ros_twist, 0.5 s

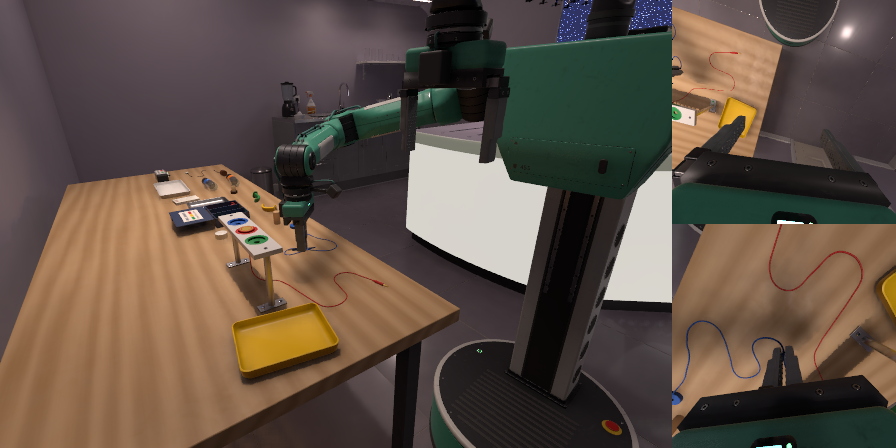R 570 -387 71, 0 2 -100, 75 66 1, 5. L 579 -8 353, 0 0 -100, 0 100 0, 110. Camera 981 258 432, -58 -72 -37, -77 63 -3

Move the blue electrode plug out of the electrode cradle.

right_twist: {linear: {x: 0.036, y: 0.015, z: 0.060}, angular: {x: 0.19, y: 0.13, z: -0.66}}
right_gripper: {position: 0.000}
left_twist: {linear: {x: 0.000, y: 0.000, z: 0.000}, angular: {x: 0.00, y: 0.00, z: 0.00}}
left_gripper: {position: 0.110}
